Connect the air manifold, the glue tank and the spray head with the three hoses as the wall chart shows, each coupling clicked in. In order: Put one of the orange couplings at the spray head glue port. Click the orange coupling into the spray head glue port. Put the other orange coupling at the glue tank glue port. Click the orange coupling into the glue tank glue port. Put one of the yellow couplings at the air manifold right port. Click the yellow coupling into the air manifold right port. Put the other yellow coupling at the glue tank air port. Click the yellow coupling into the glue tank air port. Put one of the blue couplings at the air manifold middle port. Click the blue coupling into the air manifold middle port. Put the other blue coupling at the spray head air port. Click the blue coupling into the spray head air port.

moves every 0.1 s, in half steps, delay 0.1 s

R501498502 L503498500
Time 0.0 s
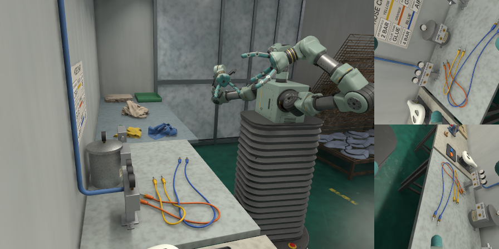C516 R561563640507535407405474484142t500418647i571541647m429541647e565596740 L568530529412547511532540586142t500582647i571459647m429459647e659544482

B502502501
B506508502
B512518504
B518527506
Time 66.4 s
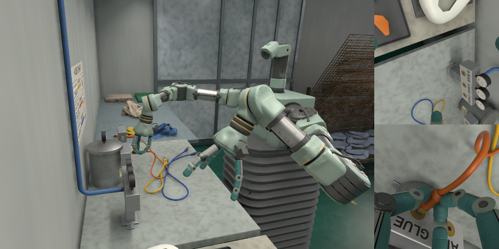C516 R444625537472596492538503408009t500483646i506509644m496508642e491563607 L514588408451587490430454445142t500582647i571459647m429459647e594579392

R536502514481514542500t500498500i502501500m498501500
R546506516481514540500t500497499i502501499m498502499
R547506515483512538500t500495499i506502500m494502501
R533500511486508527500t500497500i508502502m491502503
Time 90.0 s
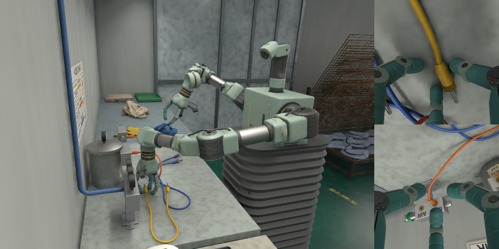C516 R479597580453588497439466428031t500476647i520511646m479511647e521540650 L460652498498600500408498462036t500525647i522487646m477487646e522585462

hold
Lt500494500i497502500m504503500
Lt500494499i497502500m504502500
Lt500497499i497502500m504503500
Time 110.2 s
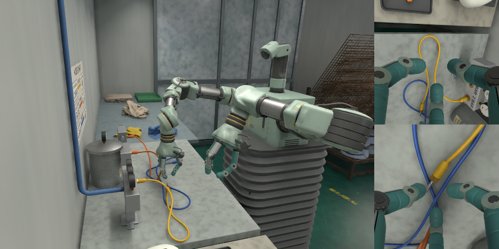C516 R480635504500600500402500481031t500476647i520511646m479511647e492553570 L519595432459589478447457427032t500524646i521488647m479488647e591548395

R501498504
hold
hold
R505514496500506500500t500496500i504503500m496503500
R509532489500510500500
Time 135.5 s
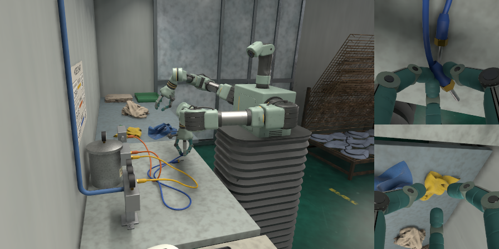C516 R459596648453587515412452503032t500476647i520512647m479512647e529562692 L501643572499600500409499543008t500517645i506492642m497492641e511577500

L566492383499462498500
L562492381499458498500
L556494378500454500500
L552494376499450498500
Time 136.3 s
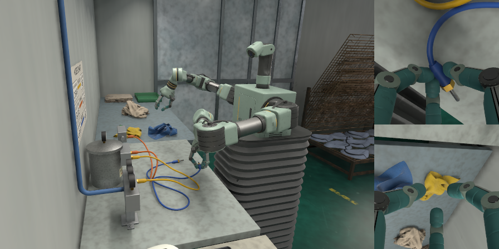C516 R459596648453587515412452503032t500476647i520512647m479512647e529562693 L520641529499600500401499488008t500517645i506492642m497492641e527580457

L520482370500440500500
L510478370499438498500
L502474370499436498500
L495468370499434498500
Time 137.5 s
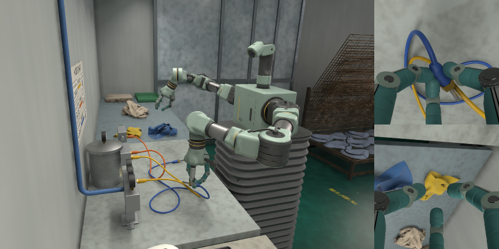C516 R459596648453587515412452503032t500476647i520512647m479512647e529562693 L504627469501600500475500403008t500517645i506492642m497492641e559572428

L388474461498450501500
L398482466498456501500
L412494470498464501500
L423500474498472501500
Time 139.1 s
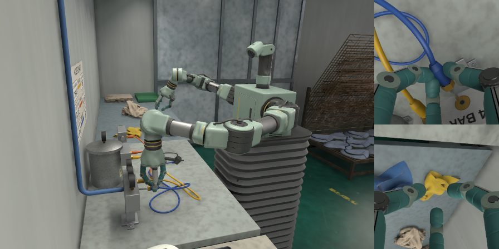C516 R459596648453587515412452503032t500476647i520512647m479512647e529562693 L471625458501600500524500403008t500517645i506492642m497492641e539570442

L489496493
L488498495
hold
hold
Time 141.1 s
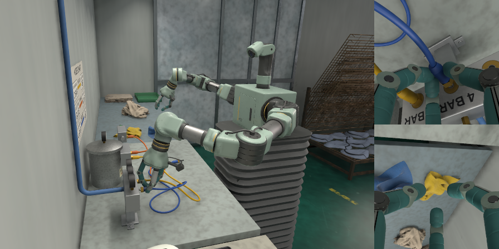C516 R459596648453587515412452503032t500476647i520512647m479512647e529562693 L465625456472596492525500403008t500517645i507492642m497492641e547576435

hold
hold
hold
L506496500495500515500t500482490i483512487m514512488
L515498503492498528500t500499500i499500500m501500500
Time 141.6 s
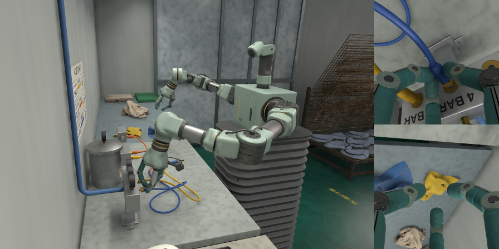C516 R459596648453587515412452503032t500476647i520512647m479512647e529562693 L465625456471596492525500403008t500517645i507492642m497492641e547576435

L529500507490498538500t500501500i501500500m499499500
L543502511491498539500t500503500i502499500m498499500
L553504513490498538500t500503499i502500499m498498499
L553502513491498536500
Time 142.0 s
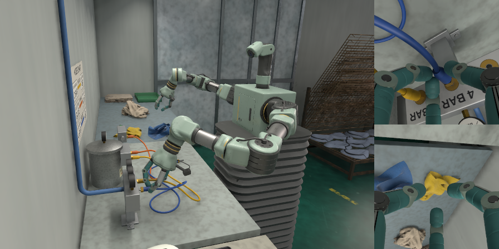C516 R459596648453587515412452503032t500476647i520512647m479512647e529562693 L470625458449585486526500404014t500520646i509490643m494491641e559582428

L538502510495498525500t500501500i505499501m493498502
L519500507498500513500t500501501i507499503m490499504
L504500502t500501501i508499503m490499504
Lt500501501m492499504
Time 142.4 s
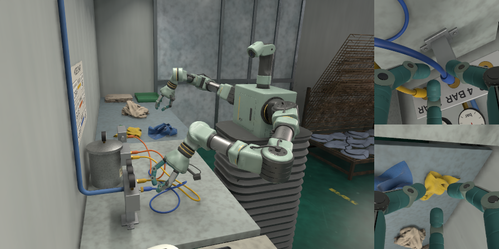C516 R459596648453587515412452503032t500476647i520512647m479512647e529562693 L475625459440578483527500404022t500522646i514490644m487489644e565585426

Li504499501
Li502499501m497500501
Li502499501
Lt500495500i497502501m504503500
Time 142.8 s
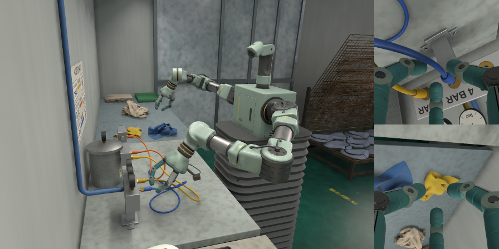C516 R459596648453587515412452503032t500476647i520512647m479512647e529562693 L475625459440578483527500404029t500522647i519489646m481489646e565585426

L502496499
L499496498t500495500i496503500
Lt500495500i495503500m504503500
L499498498t500495500i495503500m504503500
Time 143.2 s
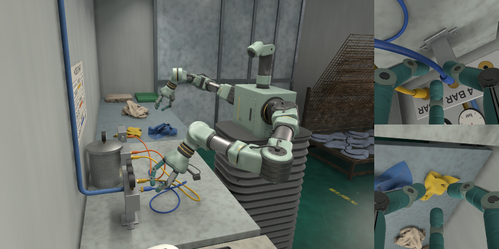C516 R459596648453587515412452503032t500476647i520512647m479512647e529562693 L474625459440579483527500404018t500517647i515491647m485491647e565585426

L499498498t500495500i495503500m505503500
Lt500494500i495503500m505503500
L497498500t500494500i495503500m505503500
Lt500499499i494504499m505503500
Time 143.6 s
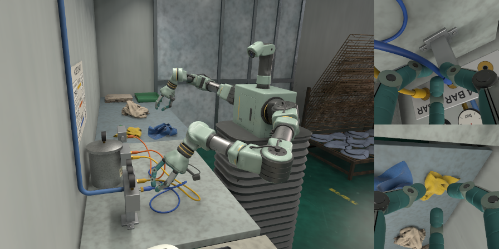C516 R459596648453587515412452503032t500476647i520512647m479512647e529562693 L474625458441579483527500404009t500512648i512493648m490494647e565585426

L494498500i493505498m506503499
Li497502498m507503499
L493498498t500498499i496502498m504501498
L492500497t500484492i480511487m519510487
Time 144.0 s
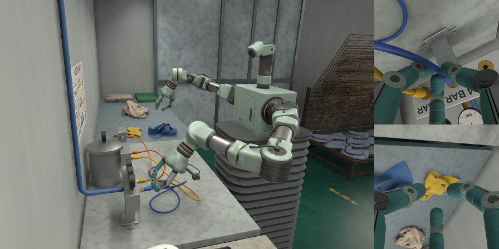C516 R459596648453587515412452503032t500476647i520512647m479512647e529562692 L474625459440579483527500404007t500515647i510494648m493497648e565585426

L488500495t500471482i466520470m533518470
L482498494t500463472i459524454m541523453
L476498494t500465473i461523456
L471496491t500466474i462523457m539524454
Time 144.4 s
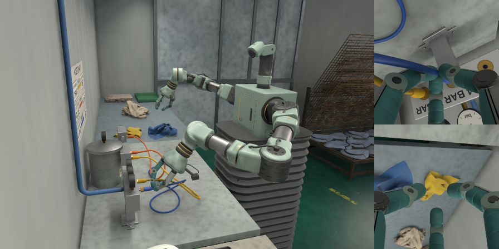C516 R460596648453587515412452503032t500476647i520512647m479512647e529562692 L473625458441579483527500404001t500511646i505496645m494495647e564585427

L463496487
L459496485
L454496484m539524455
L463502487
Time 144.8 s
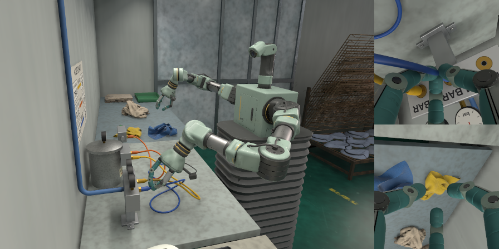C516 R460596648453587515412452503032t500476647i520512647m479512647e528562692 L470624458442579484527500404001t500511645i505496645m494495647e562585428

L467498489i463523458
L466498487
hold
L470500489
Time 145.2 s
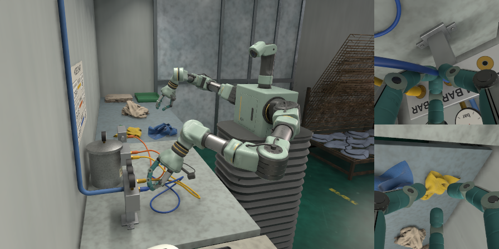C516 R461595648453587515412452503032t500476647i520512647m479512647e528562692 L470624458442580484527500404001t500511645i505496645m494495647e561585428

L477500491
L479502491
L481500493
hold
hold
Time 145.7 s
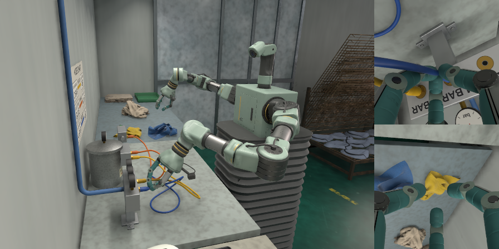C516 R460596648453587515412452503032t500476647i520512647m479512647e528562692 L470624458441579484527500404001t500511645i505496645m494495647e561585428

hold
L490500495
L502500499
L510500499
L515500503
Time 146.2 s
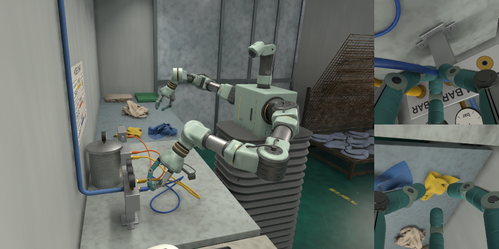C516 R459596648453587515412452503032t500476647i520512647m479512647e528562692 L471624458441579483527500404001t500511645i505496645m494495647e562585427

L514498504
L511498504
Lt500469478i465521463m537523460
Lt500466475i463523458m539524455
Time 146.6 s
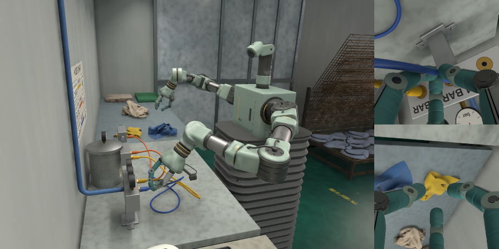C516 R459596648453587515412452503032t500476647i520512647m479512647e529562693 L471624458440578483527500404001t500511646i505496645m494495647e564585426

hold
R505498496
R512504480494506502500 L506498500t500476483i472517472m530518470
R522510458488512502500 L503496500500500500500t500495496i495504493m507505491
R534520429479520503500 Lt500510501i513494501m488494499
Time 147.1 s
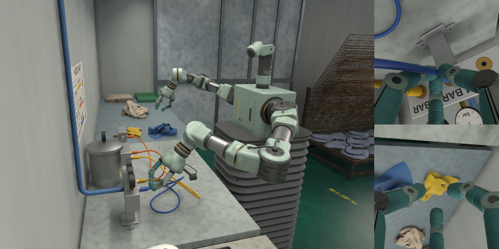C516 R460597646453587515413452505032t500476647i520512647m479512647e528562692 L471624457440578483527500404002t500511645i505496645m494495647e564585426

R541526407473526502500 L506494500t500513501i516492501m485493500
R548530393469530500500 L518480503t500513502i518493502m483492502
R549532388467532499500 L531464505t500506501i509496502m492496502
R549534385468534493500 L549440511500500497500t500501501i502499501
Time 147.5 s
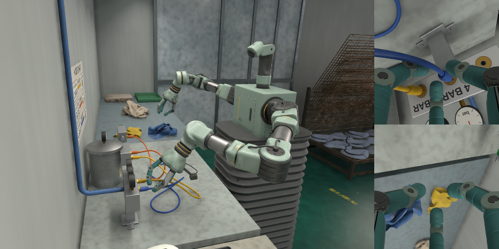C516 R467601630454588508416453526032t500476647i520512647m479512647e521560688 L473622458440578483527500404032t500525647i521488646m480489646e565584426

R547534386470536489500 L565424518498500494500t500499500
R547532389473536484500 L579416522497502487500m501500500
R545530396475534480500 L588416523496504480500
R544530397478534477500 L588422523496504477500t500499500
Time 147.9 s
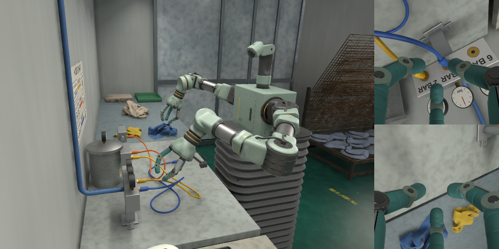C516 R475608610461592501421465551032t500476647i520512647m479512647e508556676 L484610461443580482526497404032t500524647i521488647m479488647e568574423

R540530402481534474500 L581430521496504477500
R537534411484532475500e445472423 L563448515497502481500
R533538422486530475500e461442423 L543462511498502486500
R531544429491528477500e473400410 L528478508
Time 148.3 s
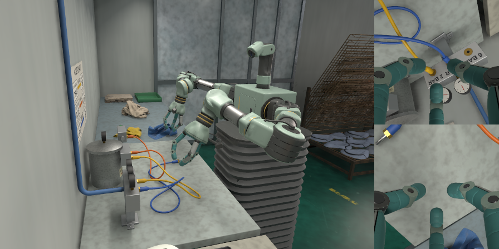C516 R482614593475597497430484569032t500476647i520512647m479512647e498551662 L497599464453586482524492403032t500523647i521488647m479488647e569565423

R528552434495530475500e479376386 L515486505499502496500
R525560440498530476500e482382368
R520568446499532474500e483412360
R516570454502530477500e482448368
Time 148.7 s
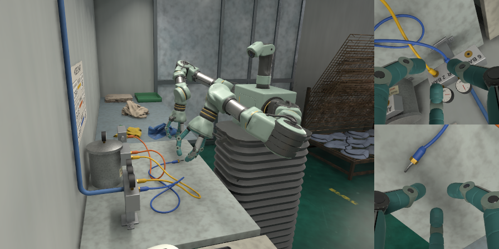C516 R487624581489599498442495581032t500476647i520512647m479512647e495530641 L500597464455588481523491403032t500523647i521488647m479488647e569564423

R514560467503524482500e483480394 L501498502e498494501
R512542477501518489500e486498428
R509522489
R506508498
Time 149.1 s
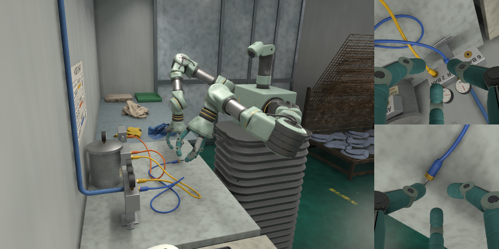C516 R488634575499600500453499588032t500476647i520512647m479512647e493527627 L499597464456588482523491403032t500523647i521488647m479488647e569563423

hold
hold
hold
hold
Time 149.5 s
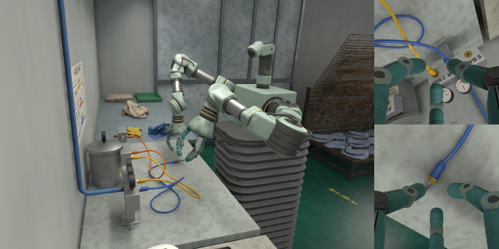C516 R489635574499600500454500589032t500476647i520512647m479512647e492528626 L500597464455588482523491403032t500523647i521488647m479488647e569563423

hold
R501498504 L501498504
R502498506502500499500
hold
L501496504
R501498502
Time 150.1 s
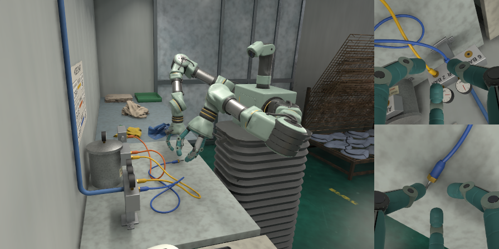C516 R489635575500600501454500589032t500476647i520512647m479512647e492528626 L499597464455588482523491403032t500523647i521488647m479488647e569563423

hold
hold
R497512500
R492532499498502501500e487522485
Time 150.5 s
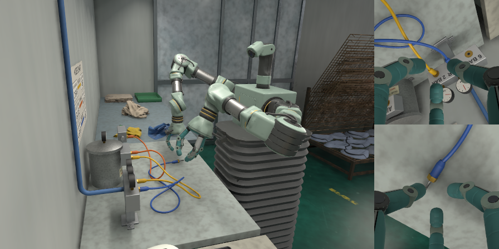C516 R489635575500600501454499589032t500476647i520512647m479512647e492528626 L499597465455588482523491403032t500523647i521488647m479488647e569563423

R486552496e481532472
R483564496e479536463
R486558496499502498500e481536466
R490548498
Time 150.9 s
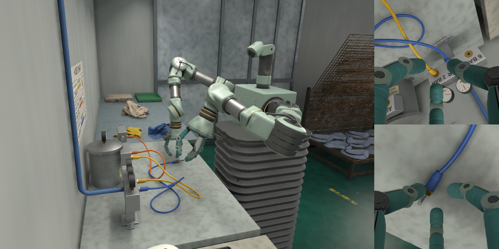C516 R486646574500600500455500589032t500476647i520512647m479512647e489533620 L499597465455588482523491403032t500523647i521488647m479488647e569563423

R494536500
R498530501
R500522503
R501510502
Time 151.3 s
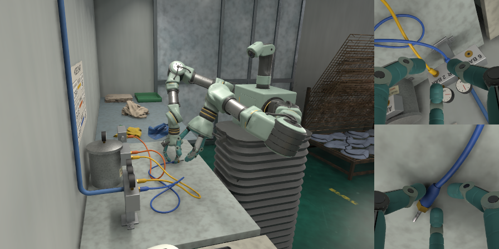C516 R485652573501600500456500590032t500476647i520512647m479512647e487538618 L499597465455588482523491403032t500523647i521488647m479488647e569563423

hold
hold
Rt500505500i495497500m505497500 L501498502
hold
Rt500505500i495497500m505497500
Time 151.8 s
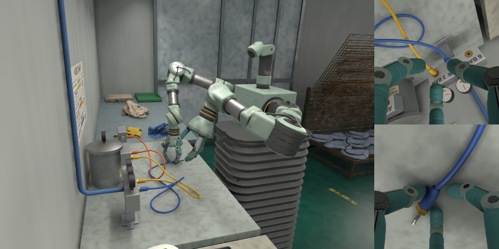C516 R485652573500600500456500590027t500479647i518511647m481511647e487538618 L499597465455588482523491403032t500523647i521488647m479488647e569563423

Rt500501500i495497500m501499500
Ri495497499m501499499
Ri495497499
Rt500504499i496497498m505497498
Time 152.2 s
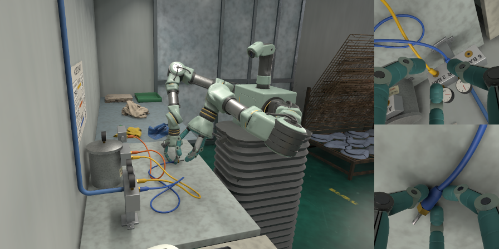C516 R485652573500600500456500590022t500480647i513508647m482511647e487538618 L499597465455588482523491403032t500523647i521488647m479488647e569563423

Rt500519491i479488486m522487487
Rt500531481i466480470m535479472
Rt500531480i467479469m532480472
Rt500527484i476482478m521485482
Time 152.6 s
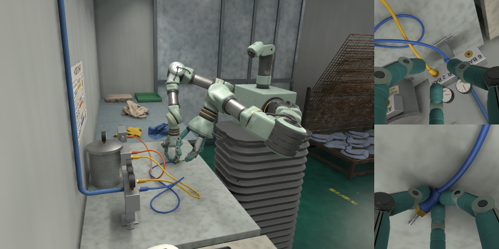C516 R485652573500600500456500590008t500482646i505507643m494507642e487538618 L499597465455588482523491403032t500523647i521488647m479488647e569563423

Ri477482479m521485483
hold
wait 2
R502476512498488501500e501504536
R500456524498476501500e504510573
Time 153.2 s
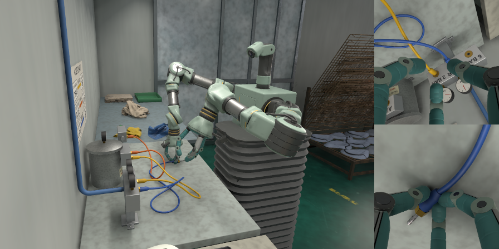C516 R485652573500600500456500590008t500483646i505508643m494507642e487538619 L499597465455588482523491403032t500523647i521488647m479488647e569563423

R494442542498456501500e510520613
R488448557500442500500e513540626
R485460568500432500500e518558629
R481468574500430500500t500529481i474480474m524483478e524562621
